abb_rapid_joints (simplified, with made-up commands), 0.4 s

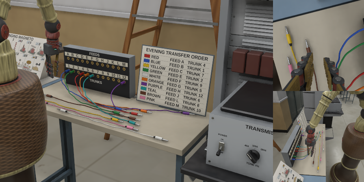R joints -30 35 26 90 15 25 -71, 539 334 139, 1 13 -99, 100 -5 0, 23. Torso joints 425. Base. Camera -649 -1320 803, 70 61 -36, 65 -76 -1
MoveAbsJ [-30.4,34.9,26.3,90.0,15.4,24.7,-70.5], v10, fine, tool0;
g_MoveTo 22.7;
Set_torso [424.5];
Set_base [0.0,0.0,0.0];

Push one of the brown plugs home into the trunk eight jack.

MoveAbsJ [-33.3,33.9,27.4,90.7,16.6,25.7,-79.9], v100, fine, tool0;
